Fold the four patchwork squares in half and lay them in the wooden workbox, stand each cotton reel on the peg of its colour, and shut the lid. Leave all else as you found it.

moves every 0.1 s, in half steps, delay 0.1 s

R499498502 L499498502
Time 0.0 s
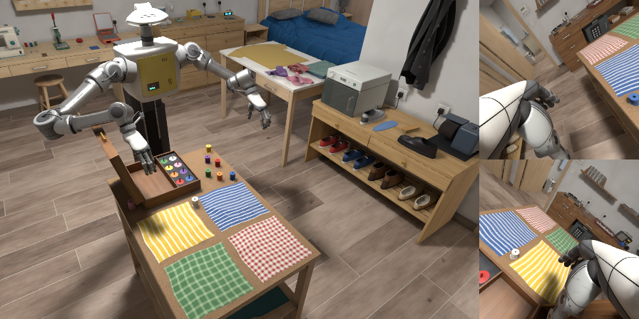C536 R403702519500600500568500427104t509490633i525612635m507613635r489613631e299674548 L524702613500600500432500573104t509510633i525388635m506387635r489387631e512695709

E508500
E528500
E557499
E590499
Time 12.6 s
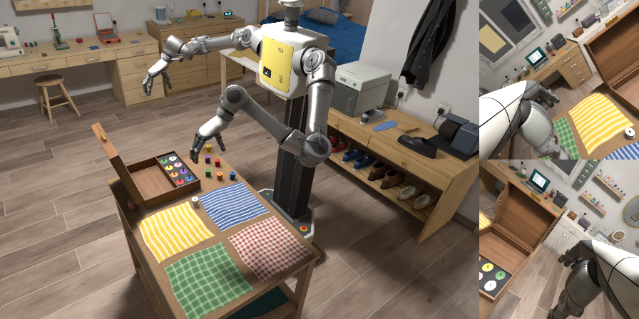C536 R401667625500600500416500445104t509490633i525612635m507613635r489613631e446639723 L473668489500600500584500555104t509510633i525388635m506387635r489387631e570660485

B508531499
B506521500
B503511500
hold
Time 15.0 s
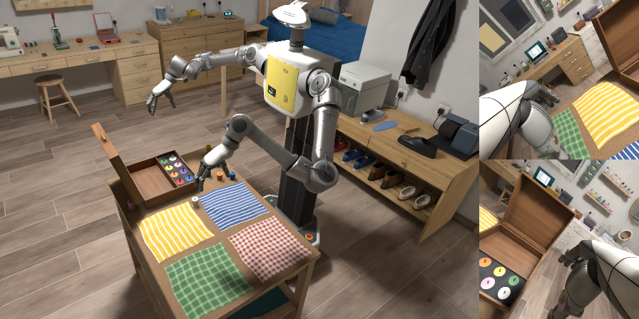C536 R406688611500600500416500445104t509490633i525612635m507613635r489613631e452659709 L478687476500600500584500555104t509510633i525388635m506387635r489387631e575679472

R502538501e498544496 L502540501e496542499
R503528499e493538496 L502530501e492538497
R503512499e495524497 L503512499
hold
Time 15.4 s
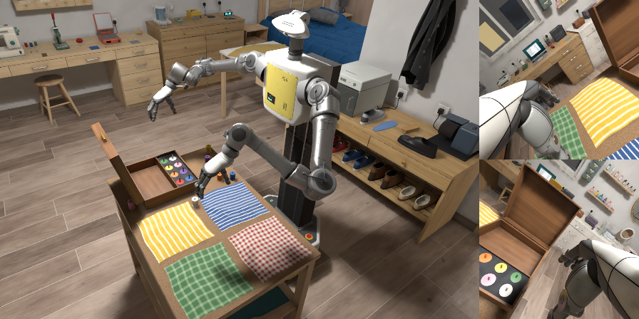C536 R405696611500600500416500445104t509490633i525612635m507613635r489613631e451667709 L477696476500600500584500555104t509510633i525388635m506387635r489387631e575688471

hold
hold
hold
R512500493t500501500i500499500m500499500r500499500 L508502506t500499500i500501500m500501500r500501500
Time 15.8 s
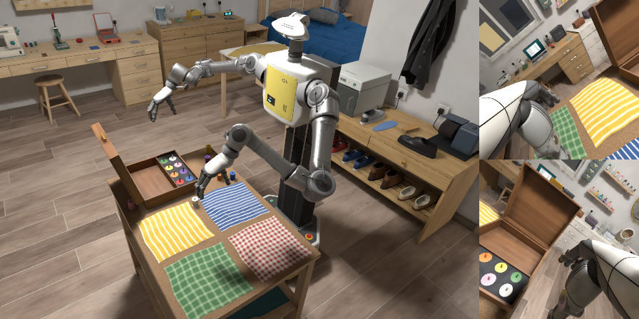C536 R406696611500600500416500445104t509490633i525612635m507613635r489613631e451668709 L478696476500600500584500555104t509510633i525388635m506387635r489387631e575688471

R523500484t501504501i500496501m500495500r500496500 L514502512t501496501i500504501m500505500r500505500
R538500472498500499500t501507500i500493500m500492500r500492500 L523504520502500501500t501493500i500507500m500508500r500508500
R549500465498502499500t501509500i500491500m500490500r500490500 L529506524502502501500t502491500i500509500m500510500r500510500
R560502456498502499500t502510500i500490500m500490500r500489500 L535508530502502501500t502490500i500510500m500510500r500510500
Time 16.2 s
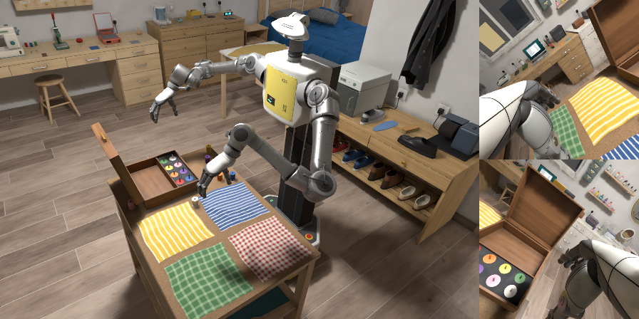C536 R409696608500600500416500445097t509494634i525608636m506608635r489609631e450670706 L480696478500600500584500555097t509506634i525392636m506392635r489392631e576689471

R568504449498502499500t502510500i500490500m500490500r500490500 L538510533503502502500t502490500i500510500m500511500r500510500
R571508444t502511500i500489500m500489500r500490500 L539514535t502489500i500511500m500511500r500511500
R571508444498500499500t502511500i500489500m500489500r500490500 L539516535t502489500i500511500m500511500r500511500
R571512444497500498500t500505500i500498500m500499500r500495500 L537518534503502499500t500495500i500502500m500501500r500506500
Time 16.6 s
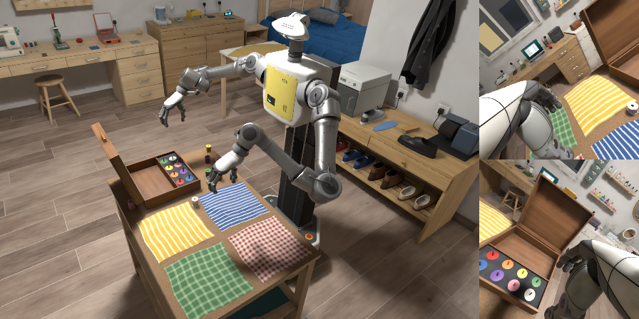C536 R423697598501600498415500447071t512507634i525594636m506595635r489595631e447676697 L487699485498600502584500553071t512493634i525406636m506406635r489405631e582693473

R570514445497502498500t501516499i500493499m500496499r500495500 L537520534504502501500t501484499i500507499m500504499r500504500
R570516445t500501500i500498500m500497500r500498500 L536522533t500499500i500502500m500503500
R570518445498500499500t500504500i500496500m500497500r500498500 L534524532502502501500t500495500i500505500
R568522444498500499500t499495500i500501500m500498500 L532528531502502501500t499505500i500499500
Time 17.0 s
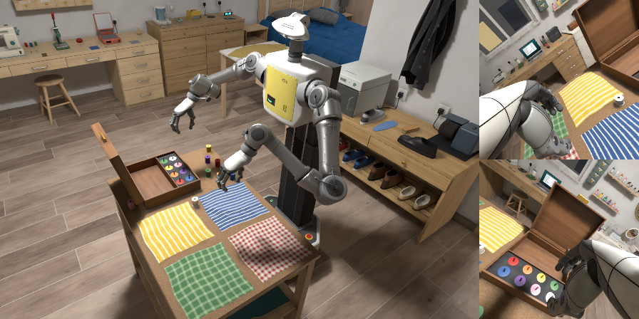C536 R437700586502600496415500448051t514520634i525586635m506588635r489588631e445685682 L494703492498600503585500553051t514480634i525414635m506412635r489412631e589697476

R567524446498502499500m500499500 L532530528502502501500
R567528446i500501500 L527532528502502501500i500499500e530530527
R564530447499500497500 L524534525e510576572
R563532445 L523536523503500499500e503598598
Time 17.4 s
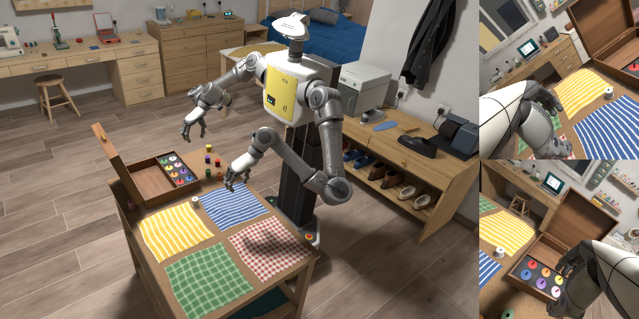C536 R451706574502600496414499449055t513515634i525587635m506587635r489587631e446694665 L501709498497600504586501552055t513485634i525413635m506414635r489413631e596702480

R560534446498500499500 L522538522503500499500e508578589
R560534446 L518538517e520544557
R560538446498500499500 L513542513
R557540447498500499500e527526441 L509544508
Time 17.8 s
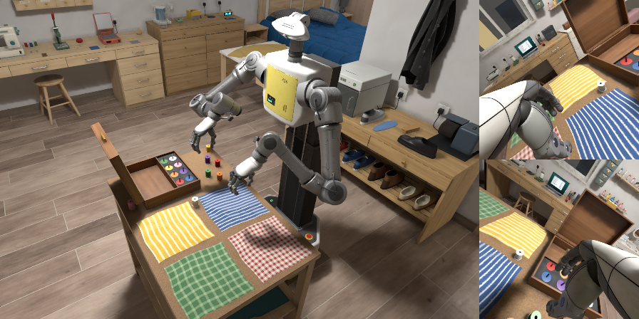C536 R462712564503600495414500449055t513515634i525587635m506586635r489587631e450701650 L504716501496600506586500551055t513485634i525414635m506414635r489413631e599718497

R555544445e526522446 L506544506
R551548448e530522451 L504544505
R548552450e533524457 L502544504
R544558455e532524466 L502544501
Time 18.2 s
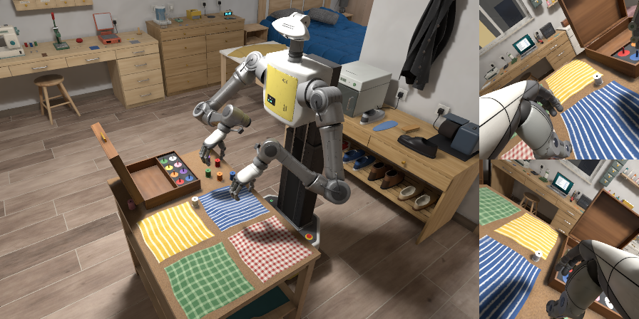C536 R475722550503600495414500449055t513515634i525587635m506586635r489587631e456706638 L506727503497600506586500551055t513485634i525414635m506414635r489413631e605720502

R538566461e531522475 L501548503
R530574469e528522490 L501554503
R520578480e525522502 L501562503
R511572491e518518512 L501562503
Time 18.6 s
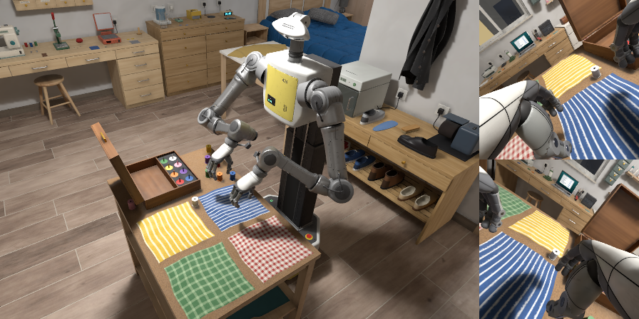C536 R483736541503600495414500449055t513515634i525587635m506586635r489587631e463711632 L506738503497600506586499551055t513485634i525414635m506414635r489413631e610722506

R503562499e512514518 L501558503
R501548503e508510517 L501546503
R499534504e504508512 L501534503
R501516503e503504507 L501518503
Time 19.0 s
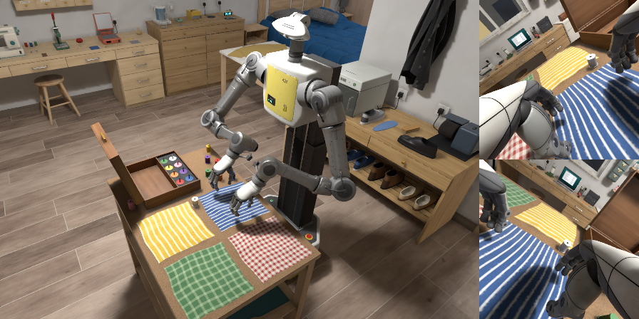C536 R484750540503600495414500449055t513515634i525587635m506586635r489587631e466714634 L506750503497600506586499551055t513485634i525414635m506414635r489413631e614724511

Re501500503
hold
hold
hold
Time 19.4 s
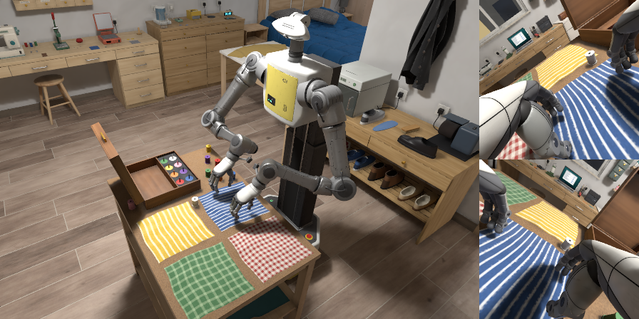C536 R484752540503600494414500449055t513515634i525587635m506586635r489587631e466715635 L506752503497600506586500551055t513485634i525414635m506414635r489413631e615724512

hold
R501498503 L501496503
R501498506
L499496504
R501498503
hold
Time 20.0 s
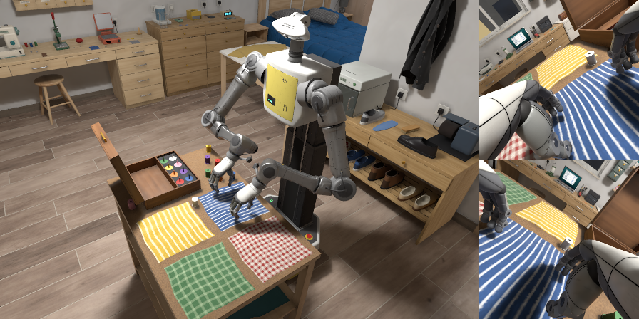C536 R484752540503600494414500449055t513515634i525587635m506586635r489587631e466715635 L506752503497600506586500551055t513485634i525414635m506414635r489413631e615724512

L502498501
R501500503 L502500501
R501502503 L501502503
R501506503499500502500 L501506503499502502500
R501510503 L501512503
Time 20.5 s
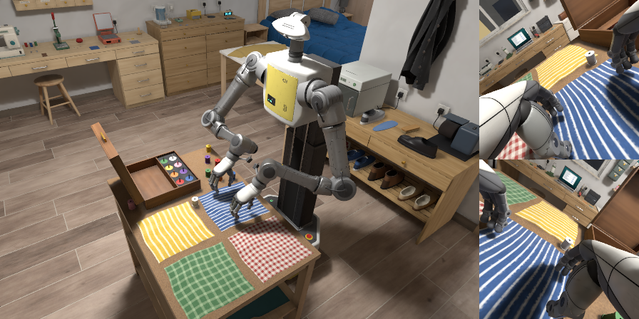C536 R484752540503600494414500449055t513515634i525587635m506586635r489587631e466715635 L506752503497600506586500551055t513485634i525414635m506414635r489413631e615724512

R502514501499502502500 L502514501498500503500
R500514500 L501514503
R499512502496500502500 L501512503501500503500
R501510503 L502508501499500502500
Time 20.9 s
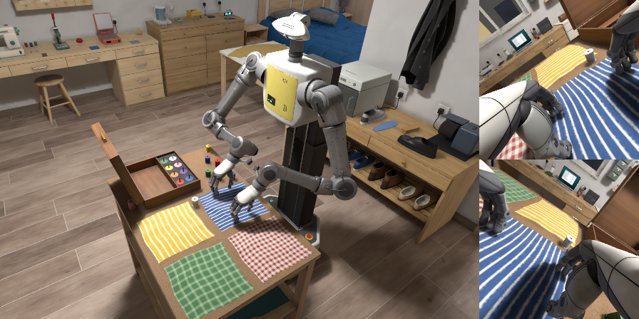C536 R484755540502600494414499449055t513515634i525587635m506586635r489587631e468716636 L506755503495600505586502551055t513485634i525414635m506414635r489413631e617724514

R501506503 L502504501499500502500
hold
hold
hold
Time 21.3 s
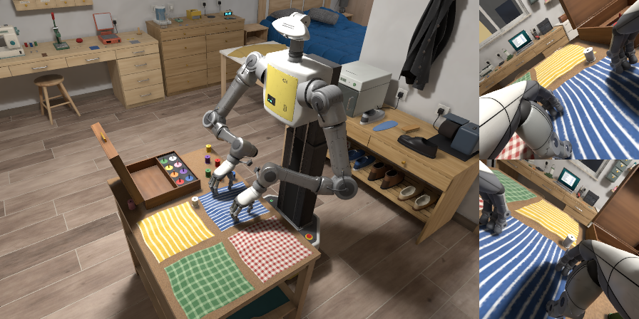C536 R484757540502600492414497449055t513515634i525587635m506586635r489587631e468716637 L506757503494600505586503551055t513485634i525414635m506414635r489413631e617725514

R501500503 L501500503
L501502503
R501502503 L501504503
L499504502
R502502501 L499504502
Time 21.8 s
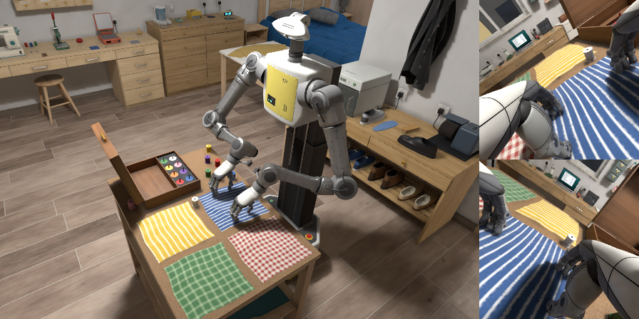C536 R484757540502600492414497449055t513515634i525587635m506586635r489587631e468716637 L506758503494600505586503551055t513485634i525414635m506414635r489413631e618725515

L501504503
L501504503
R501500503 L501504503
hold
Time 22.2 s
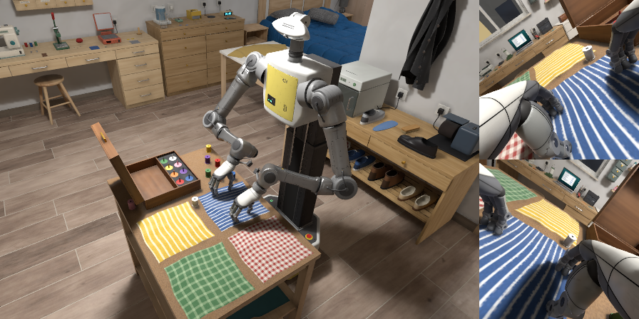C536 R484758540501600492414497449055t513515634i525587635m506586635r489587631e468716637 L506759503494600505586503551055t513485633i525414635m506414635r489413631e617725515

Lt500500501
Lt500501501
hold
hold
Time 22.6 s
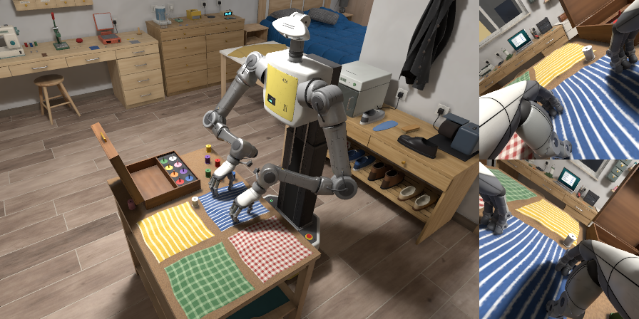C536 R484758540502600492414497449055t513515634i525587635m506586635r489587631e468716637 L506759503494600505586502551055t513485634i525414635m506414635r489413631e617725515

R500500500
hold
L501502503
R501500503
hold
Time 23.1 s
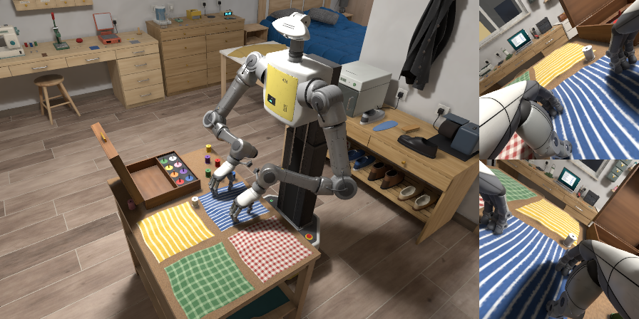C536 R484758540502600492414497449055t513515634i525587635m506586635r489587631e468717637 L506758503495600505586502551055t513485634i525414635m506414635r489413631e617725515

R501502503
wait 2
Rt500502500i500498500m500499500r500498500 Lt500499500i500502500m500502500r500502500
Rt501505500i500495500m500495500r500495500 L501504503t501495500i500505500m500505500r500505500
R501502503r500495500
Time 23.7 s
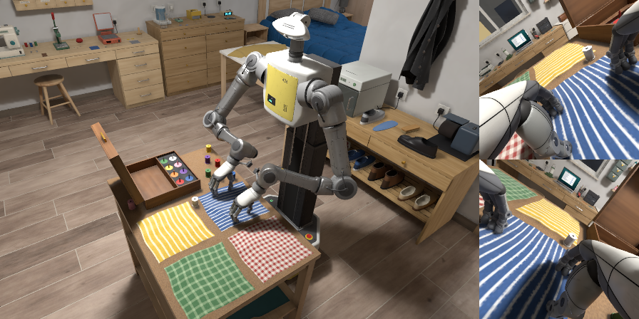C536 R484759540502600492414498449055t513515634i525587635m506586635r489587631e468717637 L506758503494600505586502551055t513485634i525414635m506414635r489413631e617725515

Ri500495500m500495500r500495500 Li500505500m500505500r500505500
Ri500495500m500495500r500495500 L501502503t501495500i500505500m500505500r500505500
Rt501504500i500495500m500495500r500495500 Li500505500m500505500r500505500
Ri500495500m500495500r500495500 Lt501495500i500505500m500505500r500505500
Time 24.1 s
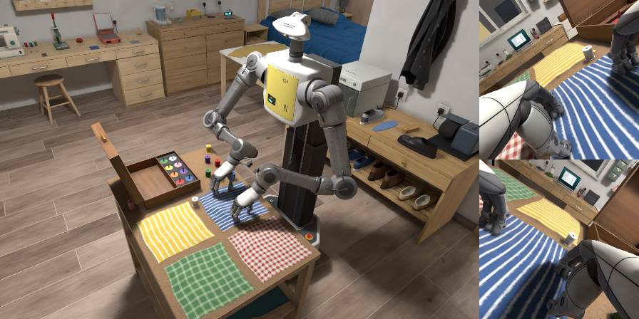C536 R484759540502600492414498449047t513517634i525580635m506580635r489581631e468717637 L506758503495600505586502551047t513484634i525420635m506420635r489419631e617725515

Rt501505500i500495500m500495500r500495500 Lt501494500i500505500m500505500r500505500
Ri500495500m500495500r500495500 Li500505500m500505500r500505500
R500504500t501506500i500495500m500495500r500495500 Lt501493500i500505500m500506500r500505500
Ri500495500m500495500r500495500 Lt501492500i500505500m500506500r500505500
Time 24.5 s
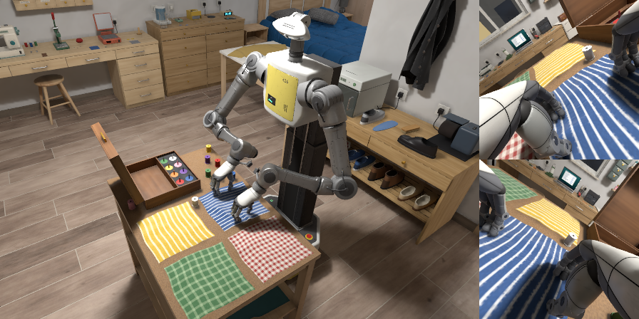C536 R484759540502600493414498449042t513517634i525574635m506575635r489575631e468717637 L506758503495600505586502551042t513483634i525426635m506425636r489425631e617725515

R500502500t501507500i500495500m500495500r500495500 Li500505500m500506500r500505500
Rt500503500i500495500m500495500r500495500 Lt501497499i500505500m500506499r500505500
Ri500495500m500495500r500495500 Li500505500m500506499r500505500
Ri500495500m500495500r500495500 Li500505500m500505500r500505500
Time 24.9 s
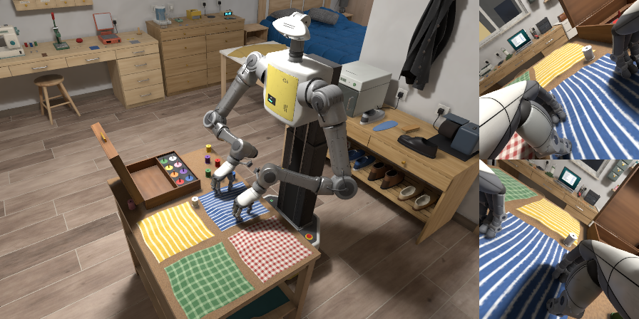C536 R484758540502600493414498449034t513517634i525567635m506569635r489568631e468717637 L506758503495600505586502551033t513483635i525433635m506433636r489432631e617725515

Ri500495500m500495500r500495500 Li500505500m500504500r500505500
R501502503i500495500m500494500r500495500 Li500505500m500504500r500505500
Ri500495500m500499500r500495500 Li500505500m500505500r500505500
Ri500494500r500495500 Li500506500m500505500r500505500
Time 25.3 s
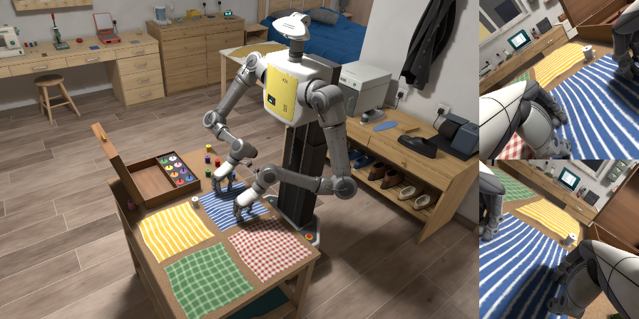C536 R484758540501600492414497449028t513519634i525561636m506565636r489561632e468717637 L506759503494600505586502551028t513483634i525439636m506438635r489439631e617725515

Ri500494500m500500499r500494500 Li500506500m500505500r500505500
Ri500494499r500494500 L502504504i500506499m500506500r500505500
R503504502t501510499i499496498m500497499r500498500 Li500505498m500506499r500505500
Rt502523496i498491496m500493498 Li500503499m500507499
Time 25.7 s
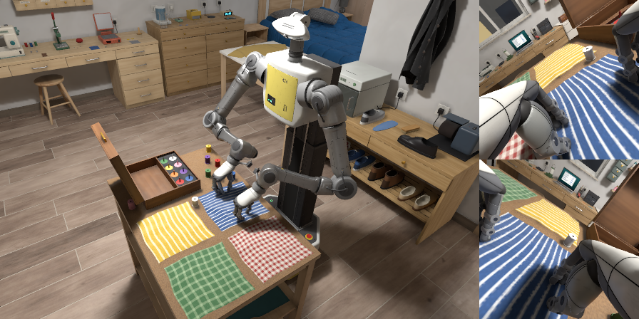C536 R484758540501600492414497449023t514520634i525554636m507565635r489554632e468717637 L505758503494600505586503551020t514480634i525446636m506442636r489445632e617725515

Rt504535490i496487493m500490496 Lt501490499i499502499m500503498
Rt503533489i496485493m499490496r500498500 L503504502t502477496i497508497m499506497
Rt502523491i496486493m499491497r500497500 Lt504466491i496515494m499510495
R501500503t501521492 Lt503469489i496516492m499511495
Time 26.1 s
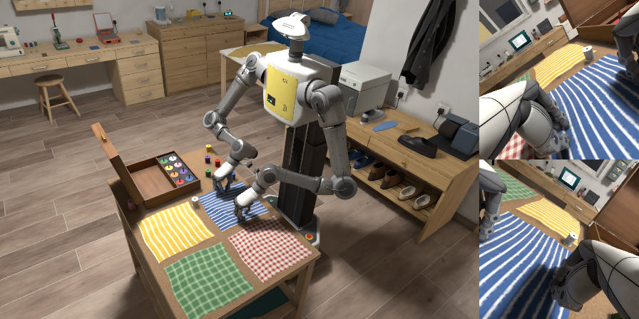C536 R484759540502600493414497449000t517540631i523549633m506556632r489554632e469717637 L505759503494600505586503551006t515470633i524451634m506445635r489448632e617725515

R501498503t501521491i495484492m500496500 L501496503t502476491m500509497
Rt502522491m500496500 Lt502477491
Rt502522490m500496499 Lt502476490
Rt502523490m500495499 Lt502475490
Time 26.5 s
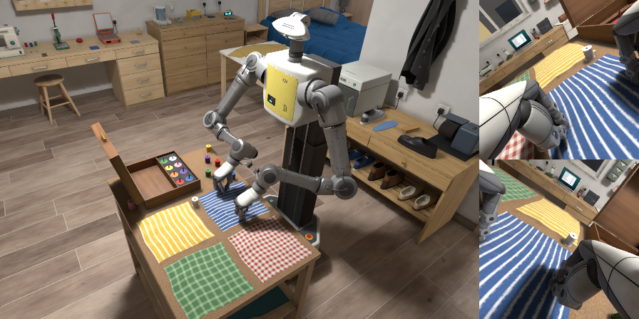C536 R484759540501600492414497449000t517542631i525550634m506550632r489552632e469717637 L506759503494600505586503551000t517460632i523452634m507453633r489448632e617725515

Rt502523490 Lt502475489
R502496501t502522490i495485492m500497499r500501500 L502496501t502477490i496514493r500499500
R501488503t498503500i500503501m501514504r499516504 L502488501t498495500i501495502m500489503r499483504
R502480504501500498500t493471506i502536506m501545507r499539505 L502482501499500497500t494527505i504463506m502461506r499460505
R502484504t491450502i502557501m502557503r500551501 L501486503t492548502i503443503m501443504r500449501
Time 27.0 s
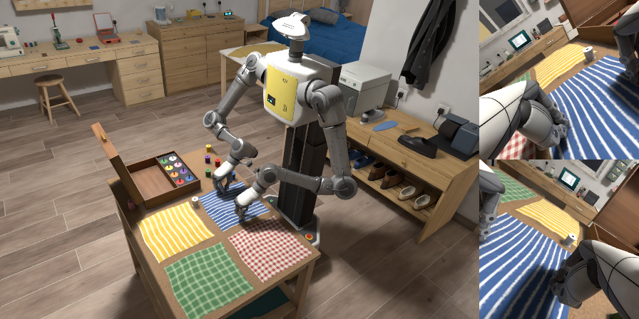C536 R484758540502600492414498449000t517542632i525553635m507557635r488561634e468717637 L506757503494600505586503551000t517459632i525448635m508448635r489438634e617725515

Ri500548499m499542499r501544495 Li501451500m500454500
Rt496472496i497525497m499519497 Lt496527496i497472496m497476497
Ri498515496m499510498 Li498486496m498487496r500489496
Rm500506499 Lm499492498
